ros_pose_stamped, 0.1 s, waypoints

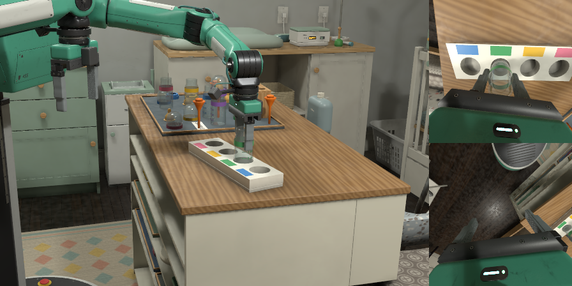R 421 -272 1097, 0 0 -100, 0 100 0, 110. L 682 94 926, 0 1 -100, -64 77 1, 51. Base. Camera 1116 -1316 1385, -33 90 -30, 94 35 1
right_pose: {position: {x: 0.4206, y: -0.2720, z: 1.0968}, orientation: {x: 0.000, y: -1.000, z: -0.001, w: 0.001}}
right_gripper: {position: 0.1100}
left_pose: {position: {x: 0.6816, y: 0.0935, z: 0.9255}, orientation: {x: -0.341, y: 0.940, z: 0.004, w: 0.002}}
left_gripper: {position: 0.0512}
base: {forward: 0.0000, left: 0.0000, turn_left: 0.000}

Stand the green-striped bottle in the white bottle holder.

right_pose: {position: {x: 0.4212, y: -0.2721, z: 1.0967}, orientation: {x: 0.000, y: -1.000, z: 0.000, w: 0.001}}
left_pose: {position: {x: 0.6811, y: 0.0933, z: 0.9235}, orientation: {x: -0.345, y: 0.939, z: 0.005, w: 0.002}}
left_gripper: {position: 0.0722}
base: {forward: 0.0000, left: 0.0000, turn_left: -0.001}
